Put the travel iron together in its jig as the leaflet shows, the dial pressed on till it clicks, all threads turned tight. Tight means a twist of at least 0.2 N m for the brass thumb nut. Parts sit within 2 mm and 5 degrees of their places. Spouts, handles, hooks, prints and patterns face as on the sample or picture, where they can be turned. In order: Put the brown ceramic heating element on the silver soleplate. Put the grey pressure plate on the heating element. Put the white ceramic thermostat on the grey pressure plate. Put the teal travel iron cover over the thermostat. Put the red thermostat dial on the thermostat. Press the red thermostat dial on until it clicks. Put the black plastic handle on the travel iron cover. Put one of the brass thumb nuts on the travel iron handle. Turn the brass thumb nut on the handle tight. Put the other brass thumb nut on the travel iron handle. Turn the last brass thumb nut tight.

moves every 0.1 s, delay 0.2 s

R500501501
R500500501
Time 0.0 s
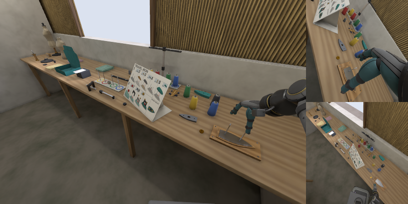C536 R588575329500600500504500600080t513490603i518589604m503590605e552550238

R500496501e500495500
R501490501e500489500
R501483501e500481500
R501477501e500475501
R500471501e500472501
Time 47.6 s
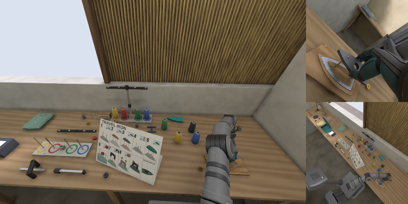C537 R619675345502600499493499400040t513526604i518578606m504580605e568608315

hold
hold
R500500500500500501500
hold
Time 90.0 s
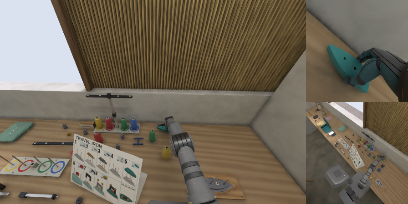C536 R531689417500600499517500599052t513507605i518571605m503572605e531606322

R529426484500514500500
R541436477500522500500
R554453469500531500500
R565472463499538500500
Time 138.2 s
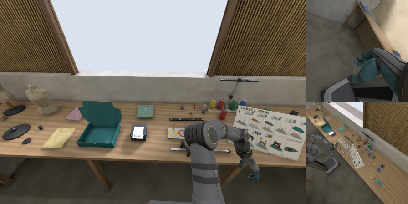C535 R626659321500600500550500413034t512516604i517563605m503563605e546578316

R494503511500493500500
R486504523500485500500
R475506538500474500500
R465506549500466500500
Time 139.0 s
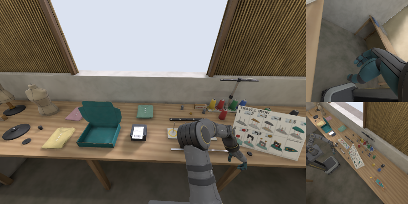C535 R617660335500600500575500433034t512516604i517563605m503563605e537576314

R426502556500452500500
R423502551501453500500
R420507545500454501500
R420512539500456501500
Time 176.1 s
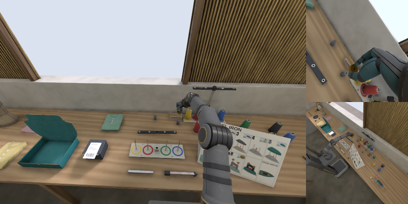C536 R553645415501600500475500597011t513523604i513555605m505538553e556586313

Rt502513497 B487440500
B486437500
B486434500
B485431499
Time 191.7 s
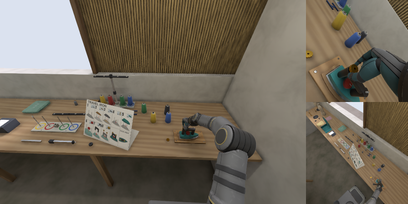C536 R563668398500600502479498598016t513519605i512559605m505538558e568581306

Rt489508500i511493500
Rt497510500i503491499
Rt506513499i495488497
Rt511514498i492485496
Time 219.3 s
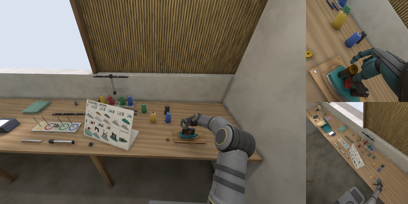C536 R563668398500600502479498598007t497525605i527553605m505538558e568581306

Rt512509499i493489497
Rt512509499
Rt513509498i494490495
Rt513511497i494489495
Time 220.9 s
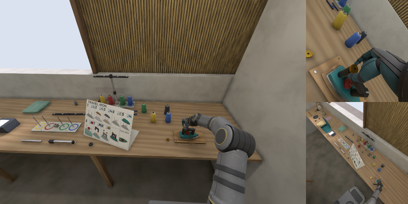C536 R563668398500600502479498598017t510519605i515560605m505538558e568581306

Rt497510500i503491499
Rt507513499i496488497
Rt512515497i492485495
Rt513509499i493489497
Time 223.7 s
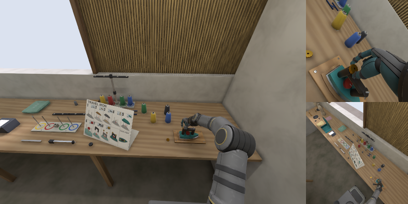C536 R563668398500600502479498598005t502527605i524551605m505538558e568581306

Rt512513496i494488495
Rt511515495i495487495
Rt510516495
Rt504500500i497500500
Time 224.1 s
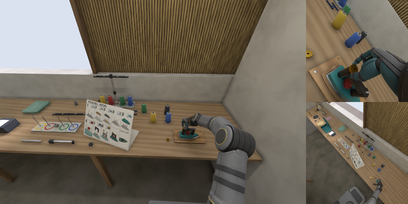C536 R563668398500600502479498598010t509523605i517555606m505538558e568581306

Rt502498500i498503500
Rt501496500i499505500
Rt499497499i501503499
Rt493499499i507501499
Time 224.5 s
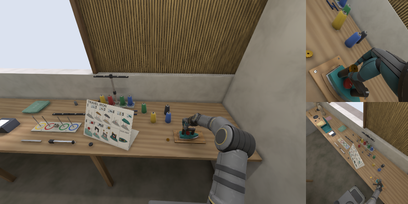C536 R563668398500600502479498598014t513521605i512557606m505538558e568581306

Rt487503500i512497500
Rt485506500i514494500
Rt490508500i509493500
Rt499510499i501490499
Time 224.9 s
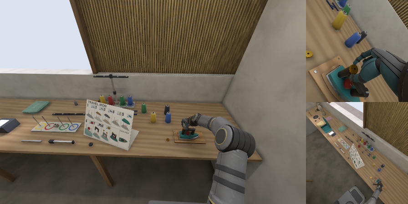C536 R563668398500600502479498598015t504520605i521558605m505538558e568581306

Rt508514499i494487497
Rt512514498i492485496
Rt513509499i494490496
hold
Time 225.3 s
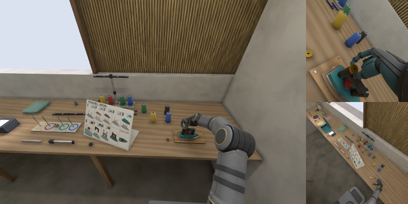C536 R563668398500600502479498598002t500529604i525550605m505538558e568581306

Rt513509498i494490495
Rt512510497
Rt512511496i493488495
Rt512512495
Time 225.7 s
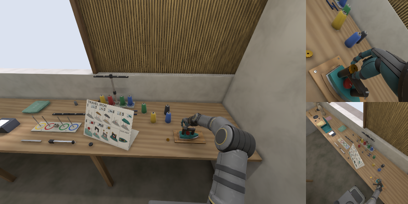C536 R563668398500600502479498598005t503527605i523552605m505538558e568581306

Rt512514495i495487495
Ri497486495
Rt509516495
Rt504499500i497502500
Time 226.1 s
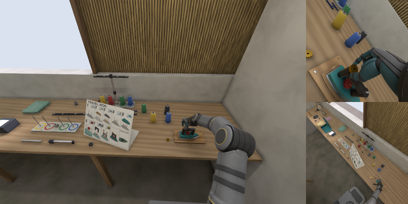C536 R563668398500600502479498598010t509523604i516555605m505538558e568581306

Rt502496500i497505500
Rt501496500i498505500
Rt496497500i504503500
Rt489501500i510499500
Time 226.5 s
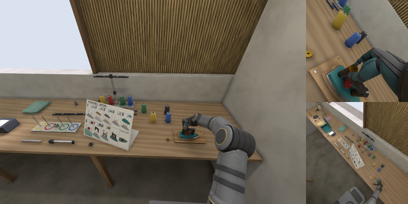C536 R563668398500600502479498598014t513521605i512558605m505538558e568581306

Rt485505500i514494500
Rt486507500i512493500
Rt495509499i505491499
Rt505513499i497488498
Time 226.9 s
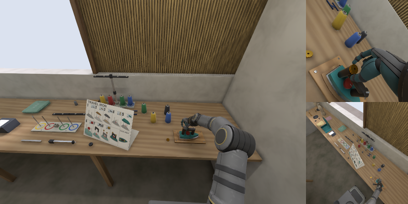C536 R563668398500600502479498598013t501521605i524557606m505538558e568581306

Rt512515498i492485496
Rt513509499i493489496
hold
Rt513508498i494490495
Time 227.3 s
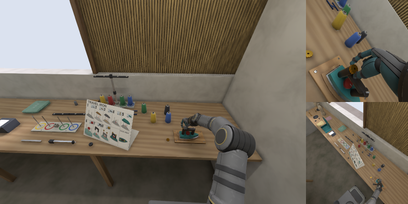C536 R563668398500600502479498598002t500529604i525550605m505538558e568581306

Rt512510497i493489495
R500502499t512511496
Rt512512496i494488495
Rt512514495i495487495
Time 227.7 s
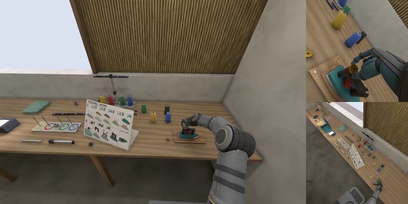C536 R563668398500600502479498598007t504526605i521553605m505538558e568581306

Ri496486495
Rt509515495
R500501500t503499500i497500500
Rt502497500i498503500
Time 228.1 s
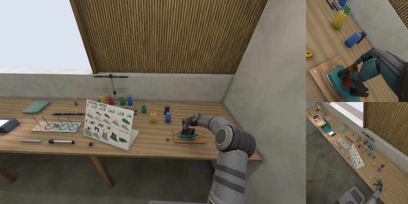C536 R564669398500600502479498598010t511524605i514555605m505538558e568581306

Rt502495500i499504500
Rt499497500i502503500
Rt492499500i508501500
Rt486504500i513497500
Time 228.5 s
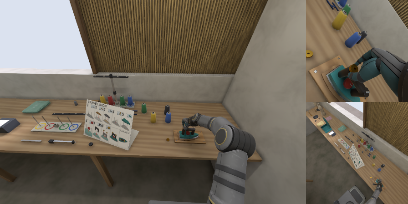C536 R563669398500600502479498598016t514520605i512559606m505538558e568581306

Rt485507499i514493499
Rt491508499i508492499
Rt501511499i500489498
Rt509514499i493486497
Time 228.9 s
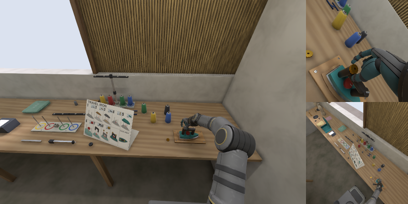C536 R563669398500600502479498598011t499523604i526555605m505538558e568581306

Rt512514499i492486496
Rt512508499i493490496
Rt512508499
Rt513509498i493490495
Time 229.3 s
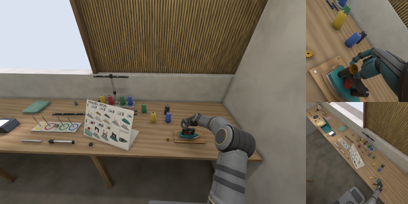C536 R563668398500600502479498598002t500529604i525550605m505538558e568581306

Rt512510497i493489495
Rt512511496i493488495
Rt512513495i494487495
Rt511514495
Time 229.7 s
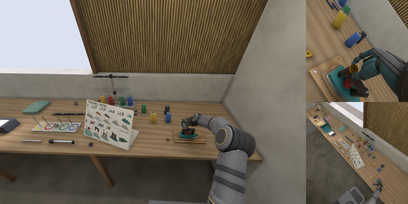C536 R563668398500600502479498598007t505525605i521553605m505538558e568581306

Rt510515495i497486495
Rt508516495
Rt502498500i498502500
Rt501495500i500505500
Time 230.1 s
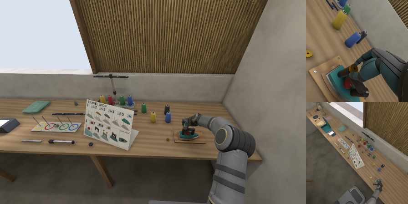C536 R564669398500600502479498598011t512523605i513555605m505538558e568581306

Rt499496500
Rt494498500i505502500
Rt488502500i511498500
Rt484506500i514494500
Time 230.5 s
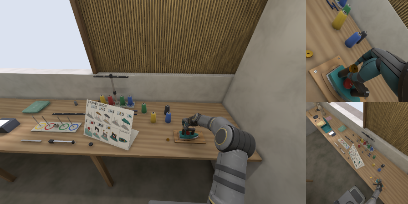C536 R563669398500600502479498598016t513519605i513559605m505538558e568581306

Rt488508500i511492500
Rt497510499i503491499
Rt507513498i495488497
Rt512515498i492486496
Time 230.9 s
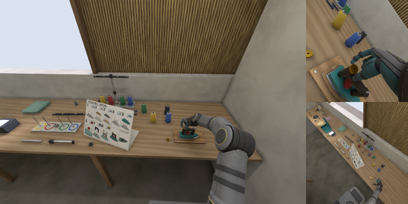C536 R563668398500600502479498598009t497524605i527554605m505538558e568581306

Rt513508499i493489496
hold
Rt512508498
Rt512510497i494489495
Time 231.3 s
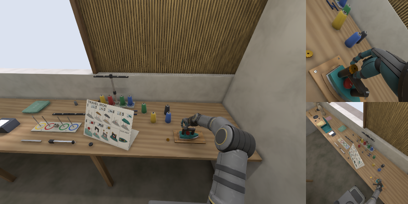C536 R563668398500600502479498598003t501528605i524551606m505538558e568581306

Rt512511496i493488495
Rt512512496
Rt512514495i495487495
Ri497486495
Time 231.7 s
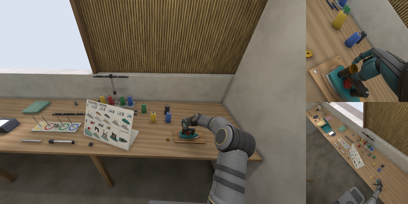C536 R563669398500600502479498598008t506525605i519554606m505538558e568581306

Ri498486495
Rt504499500i497501500
Rt503496500i498504500
Rt502496500i498505500
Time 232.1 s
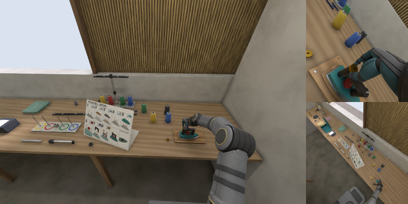C536 R564669398500600502479498598011t512523605i514555605m505538558e568581306

Rt497497499i502503499
Rt490500500i509500500
Rt486504500i514495500
Rt486507500i513493500
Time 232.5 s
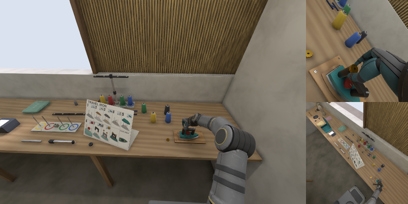C536 R563669398500600502479498598017t512519604i514560605m505538558e568581306

Rt493509499i506492499
Rt503512499i498489498
Rt511515498i493486496
Rt513510500i493488497
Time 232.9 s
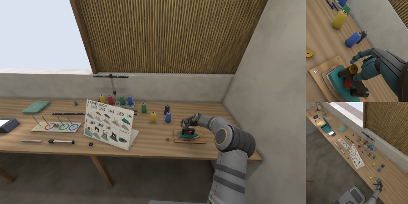C536 R563668398500600502479498598006t498526604i527552605m505538558e568581306

Rt512508499i493489496
Rt512508499
Rt512509498i493489495
R500502499t513510497
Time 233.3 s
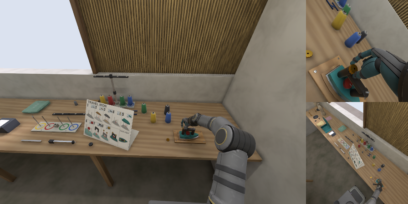C536 R563668399500600502479498598004t501528605i524551606m505538558e568581306

Rt514511496i494488495
Rt513512496i494487495
Rt513513496
Rt512514495
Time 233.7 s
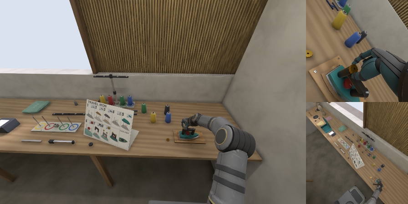C536 R564669398500600502479498598008t505525604i519554606m505538558e568581306

Rt507499500i497501500
Rt505497500i498503500
Rt504495500i498505500
Rt501496500i501503500
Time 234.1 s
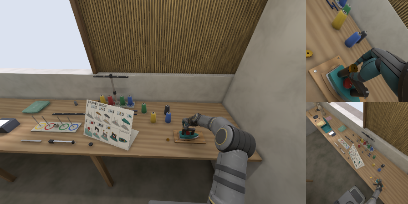C536 R564669398500600502479498598011t510523604i513556606m505538558e568581306

Rt494498500i507501500
Rt487503500i512497500
Rt485507500i514493500
Rt490508500i509492499
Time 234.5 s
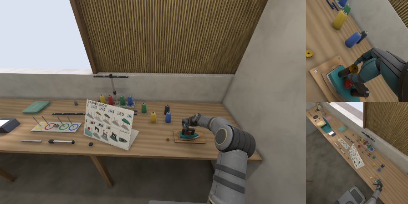C536 R563669398500600502479498598017t510519604i516560606m505538558e568581306

Rt499511499i501490498
Rt508514499i494487497
Rt512515498i492486496
Rt513508499i494489496
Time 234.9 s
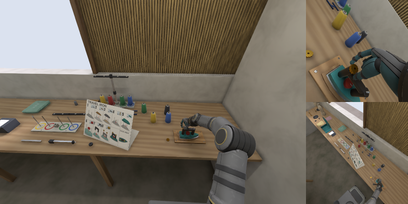C536 R563669398500600502479498598003t499528604i526551605m505538558e568581306

Ri494490496
Rt513508498i494489495
Rt513509497i493489495
Rt513510497i493489495
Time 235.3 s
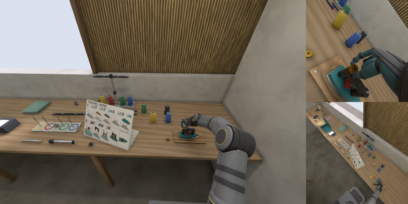C536 R563669398500600502479498598003t501528604i524551605m505538558e568581306

Rt513511496i493488495
Rt513513496i494487495
Rt513514495
Ri498486495
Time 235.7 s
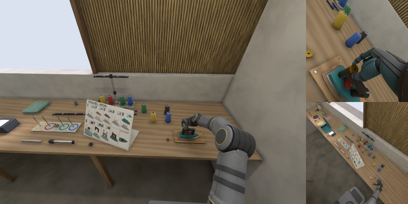C536 R563669398500600502478498598008t504525604i518554605m505538558e568581306

Rt508512496i499489496
Rt507503499i499497499
Rt507496500i498505500
Rt507495501
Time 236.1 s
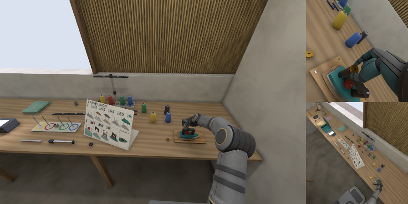C536 R563669398500600502478498598010t507523604i514555605m505538558e568581306

hold
Rt500498500
Ri501501500
Rt501500500i500499500
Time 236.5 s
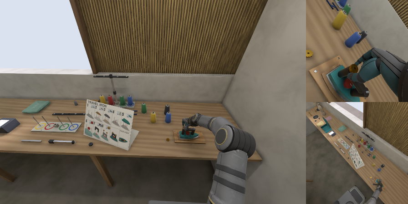C536 R563669398500600502479498598017t514519604i512560605m505538558e568581306

Rt500500501i500501500m500500501
Rt499500500m500500502
Rt499500500i500501500
R500501500500502500500t499497500i500502500m500500502
R500501500499506500500t500497500
R500501501499510500500
R500501501498514500500m500499501
R500501501498514500500
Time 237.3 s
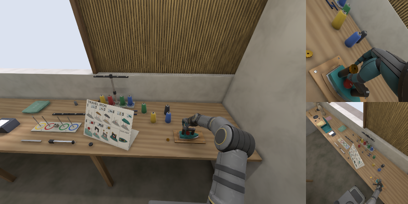C536 R563669398500600502480498598020t513517605i512562605m505538561e567581307

R500500500499511500500
Rm500500501
R501501500
hold
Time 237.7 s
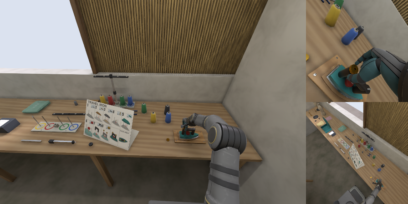C536 R563669399500600500494500600021t513516605i512562605m505537562e561579308

hold
hold
Rt500504500i500496500
Rt500505500i500494500
Rt500505500
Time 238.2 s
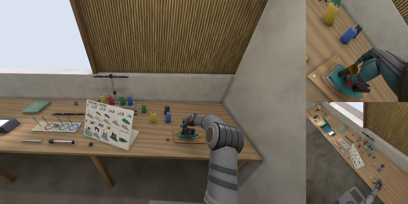C536 R563669399500600500496500600021t513516605i512562605m505537562e560579308

Rt500505500i500494500
Rt500504500i500494500
Rt500500499i500498500
Rt500505499i501494498m500500499
